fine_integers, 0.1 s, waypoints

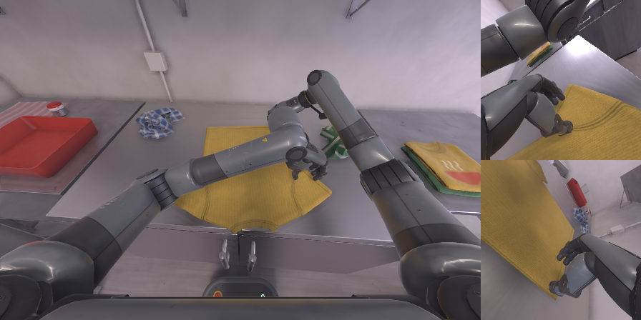R 712 -172 57, 31 7 -95, -5 100 5, 46, tips 17 15 123, 26 78 124, 6 78 125, -15 79 121. L 436 -213 58, 1 -1 -100, -6 100 -1, 46, tips 17 -16 124, 26 -78 125, 6 -79 124, -15 -79 121. Base. Head 0 49. Camera 128 0 484, 66 0 -75, 0 -100 0
71239,-17248,5686,-529,28216,860,4637,1691,1511,12341,2638,7797,12441,560,7800,12456,-1541,7850,12106,43636,-21342,5766,-990,31330,-163,4647,1693,-1552,12365,2638,-7809,12471,560,-7888,12436,-1546,-7905,12099,0,0,0,3,8485

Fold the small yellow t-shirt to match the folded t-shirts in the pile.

72150,-17162,5187,-511,28188,840,4705,1693,1555,12318,2630,7865,12438,560,7771,12434,-1591,7901,12103,43625,-22451,5350,-1823,31354,-184,4685,1703,-1527,12367,2671,-7862,12481,560,-8028,12408,-1562,-7882,12096,20,0,2,-16,8487
